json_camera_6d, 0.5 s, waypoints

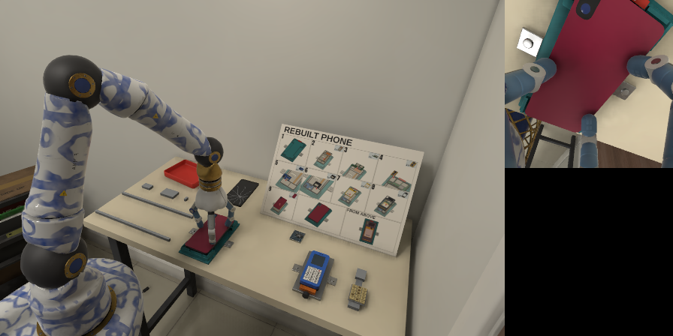R -114 175 918, -2 86 51, 90 23 -36, 75, tips 0 -42 146, 41 24 147, -41 24 147. Base. Camera 1479, 2 -86 -51
{"arm": {"position": [-0.114, 0.175, 0.918], "rotation": [0.432, -0.452, 0.780, 0.902, 0.235, -0.364], "gripper": 0.075, "thumb": [0.000, -0.042, 0.146], "index": [0.041, 0.024, 0.147], "middle": [-0.041, 0.024, 0.147]}, "base": [0.000, 0.000, 0.000]}

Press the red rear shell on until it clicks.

{"arm": {"position": [-0.114, 0.190, 0.923], "rotation": [0.433, -0.444, 0.784, 0.901, 0.225, -0.370], "gripper": 0.077, "thumb": [0.000, -0.042, 0.146], "index": [0.042, 0.025, 0.148], "middle": [-0.042, 0.025, 0.148]}, "base": [0.000, 0.000, 0.000]}
